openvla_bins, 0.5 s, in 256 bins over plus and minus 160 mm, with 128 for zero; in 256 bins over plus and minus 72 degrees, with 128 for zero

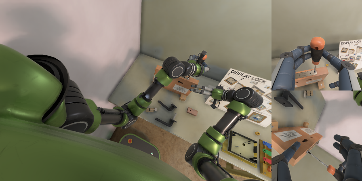R 357 -5 677, -78 -22 59, -56 -17 -81, 90, tips 0 -54 145, 12 53 147, -12 53 146. L 350 -157 606, 60 -45 66, 76 58 -29, 25, tips 0 21 144, 12 -21 146, -12 -21 146. Base. Camera 825, 0 -48 -88

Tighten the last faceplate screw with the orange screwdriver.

129 128 128 128 128 128 181 128 128 128 128 128 128 128 128 128 132 129 127 128 96 70 20 128 128 128 128 128 128 128 128 128 128 128 128
